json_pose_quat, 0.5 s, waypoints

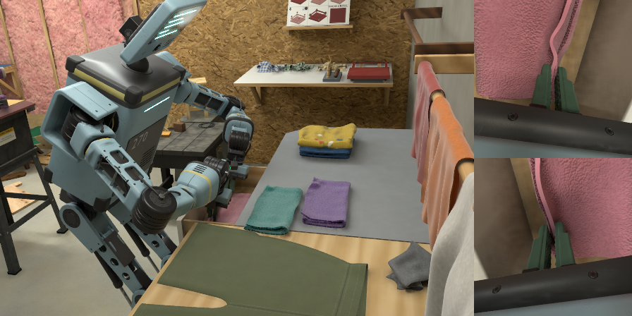R 326 -12 747, -21 22 -95, 98 5 -21, 7. L 322 157 746, -19 -24 -95, -98 -4 20, 7. Base. Camera 895 -1268 1512, -32 87 -38, 94 32 -7
{"right": {"position": [0.326, -0.012, 0.747], "rotation": [0.155, -0.690, -0.707, -0.004], "gripper": 0.007}, "left": {"position": [0.322, 0.157, 0.746], "rotation": [0.152, 0.722, -0.674, 0.013], "gripper": 0.007}, "base": [0.000, 0.000, 0.000]}

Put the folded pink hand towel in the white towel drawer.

{"right": {"position": [0.324, -0.012, 0.748], "rotation": [0.152, -0.690, -0.708, -0.003], "gripper": 0.010}, "left": {"position": [0.321, 0.157, 0.746], "rotation": [0.153, 0.723, -0.674, 0.010], "gripper": 0.022}}
